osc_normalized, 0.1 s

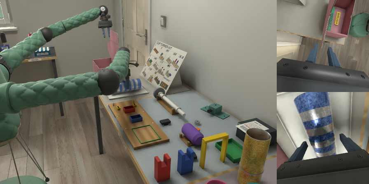R 823 88 52, 0 0 -100, 2 -100 0, 100. L 851 630 281, 0 -41 -91, -100 0 0, 30. Base. Camera 398 -1324 643, 32 86 -40, 94 -35 -2

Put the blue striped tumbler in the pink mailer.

[-0.001, 0.006, -0.041, -0.003, 0.005, 0.000, -0.82, 0.000, 0.000, 0.000, 0.000, 0.000, 0.000, 0.46, 0.000, 0.000, 0.000]
